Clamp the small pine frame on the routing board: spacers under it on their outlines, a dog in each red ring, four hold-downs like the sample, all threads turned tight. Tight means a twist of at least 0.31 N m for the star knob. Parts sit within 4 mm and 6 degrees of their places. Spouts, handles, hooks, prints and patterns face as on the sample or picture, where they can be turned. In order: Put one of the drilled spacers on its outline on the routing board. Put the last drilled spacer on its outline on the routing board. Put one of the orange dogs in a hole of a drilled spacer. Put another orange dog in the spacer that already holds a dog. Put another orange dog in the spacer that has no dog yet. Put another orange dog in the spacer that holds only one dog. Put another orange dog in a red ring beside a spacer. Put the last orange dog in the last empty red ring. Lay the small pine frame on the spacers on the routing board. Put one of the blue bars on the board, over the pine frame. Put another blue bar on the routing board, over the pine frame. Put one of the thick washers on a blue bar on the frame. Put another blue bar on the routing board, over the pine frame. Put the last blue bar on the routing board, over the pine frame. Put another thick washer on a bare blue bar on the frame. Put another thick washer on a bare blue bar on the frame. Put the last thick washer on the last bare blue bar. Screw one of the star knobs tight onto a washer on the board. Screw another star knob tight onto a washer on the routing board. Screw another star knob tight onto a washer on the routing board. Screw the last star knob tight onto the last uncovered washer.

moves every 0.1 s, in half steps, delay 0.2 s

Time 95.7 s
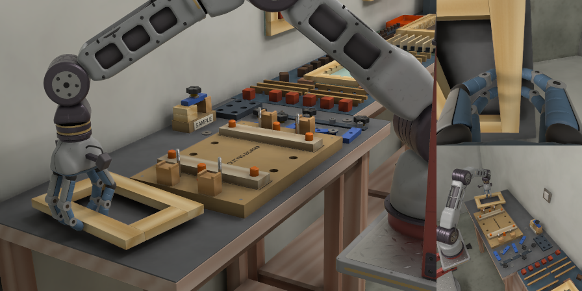C520 R430622529500600500432500426035t519475645i518526646m482526646r482475646e516524542

R528420563503536499500
R538444582501542498500
R543462593501542498500
R545472597501542498500
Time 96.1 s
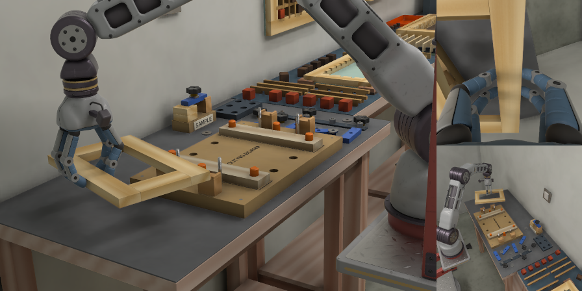C520 R434606539500600500418500442035t519475645i518526646m482526646r482475646e523517546

R548478596501544498500
R550480597501544498500
R554482595501542498500
R559486593501542498500
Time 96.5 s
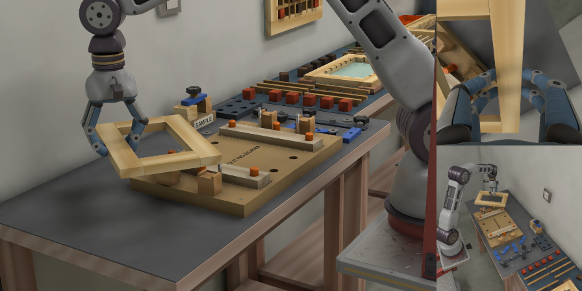C520 R444600559500600500404500471035t519475645i518526646m482526646r482475646e533509555

R566490588501544498500
R570492585501544498500
R575496581501542498500
R577498580502542496500
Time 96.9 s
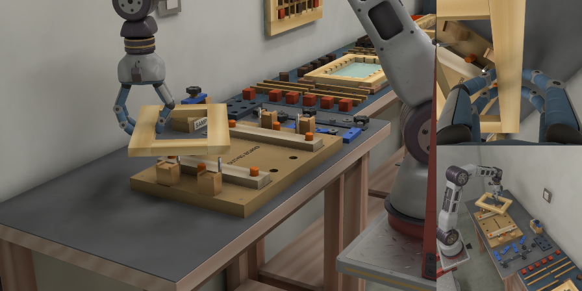C520 R457598578500600499400500502035t519475645i518526646m482526646r482475646e543503562

R578500578502542496500
R576502577501542498500
R576506577499542497500
R574516574499538497500
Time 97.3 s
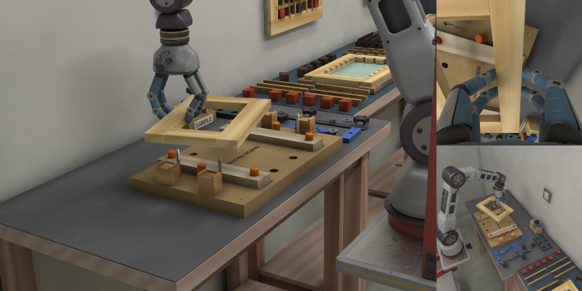C520 R473598595500600500405500532035t519475645i518526646m482526646r482475646e554499566

R559538559501528498500
R542554541501518498500
R521556520
R508542506
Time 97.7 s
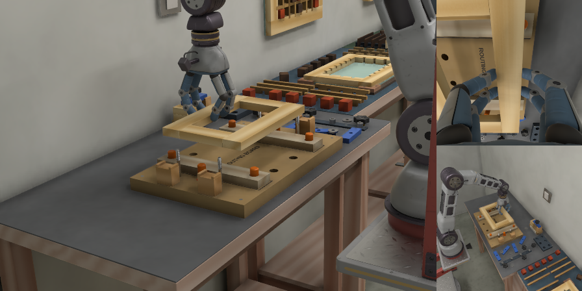C520 R487604609500600500416500554035t519475645i518526646m482526646r482475646e561497569

R500522500
hold
hold
hold
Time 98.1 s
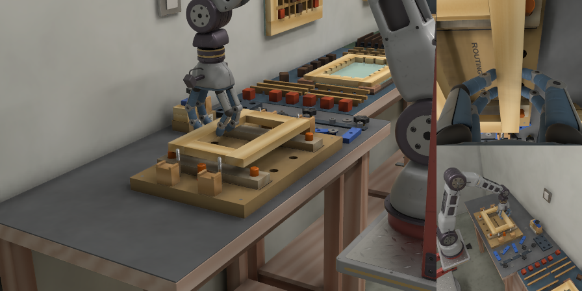C520 R489612611500600500417500556035t519475645i518526646m482526645r482475646e558498572

R500500500497500496500
R500502500496500495500
R500506500
R500508500497500496500
R500510500
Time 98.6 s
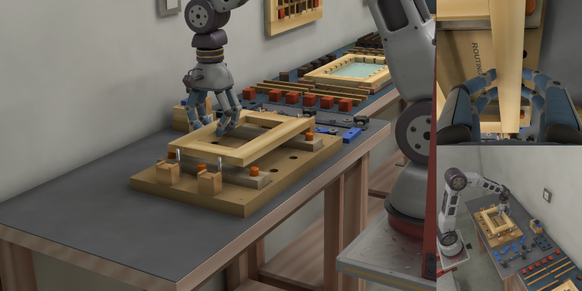C520 R489612611502600499417502556035t519475645i518526646m482526645r482475646e558498573

R500510500
R501510498
R500510500
R500510500
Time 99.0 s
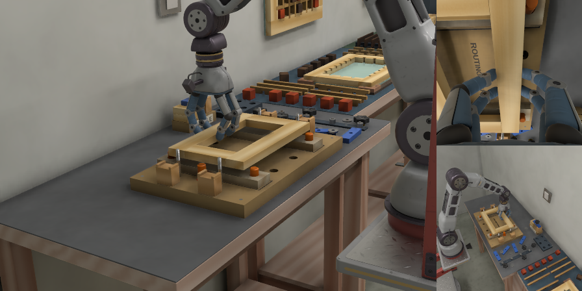C520 R489615611502600498417503556035t519475645i518526646m482526645r482475646e556499574

R500510500
R500508500
R500504500
hold
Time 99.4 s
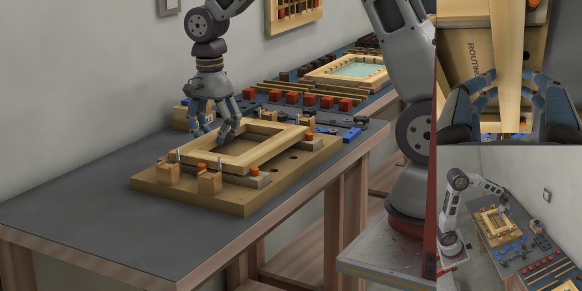C520 R489617611502600498417503556035t519475645i518526646m482526645r482475646e555500574

hold
R500500500500500500500t499526489i500462482m500463482r500537482
R500498500t500509497i500486496m500486496r500514496
Rt500499500i500500501m500500501r500500501
Rr500499500
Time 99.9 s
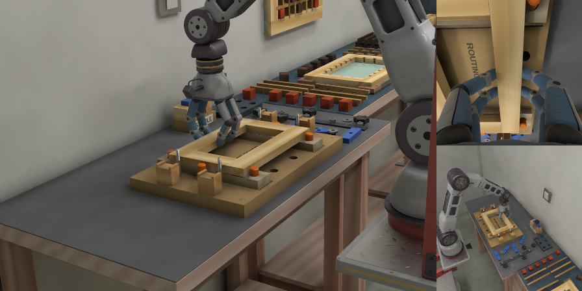C520 R489618611502600499417503556035t519475645i518526646m482526645r482475646e555500574

Ri500501500m500501500
R500498500t500500499
R500486500t500498499i500502499m500502499r500499499
R503470504t500497499i500503499m500503499r500497499
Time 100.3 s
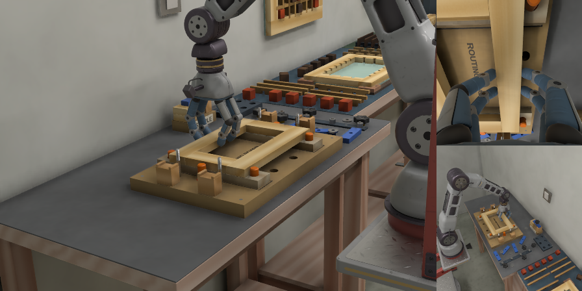C520 R489617611502600499417503556040t519472646i518528647m482528646r482472646e555500574

R517456518500502500500t500498501
R536454538i500503500m500503500r500497500
R557468555500504500500t500499501i500502501m500502501r500498501
R570484569500506500500t500499501
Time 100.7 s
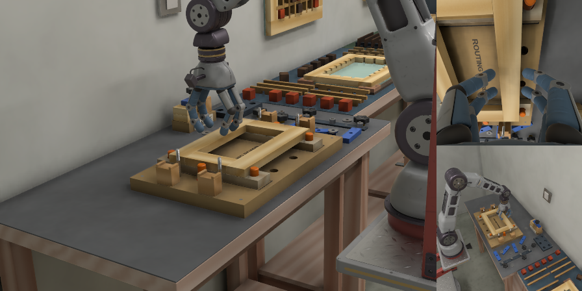C520 R490612612502600499417503556045t519469645i518530646m482530645r482470645e558498573

R575496576502508501500r500499501
R576500577502508501500t500499500
R576502577502506501500
R576502577501506498500
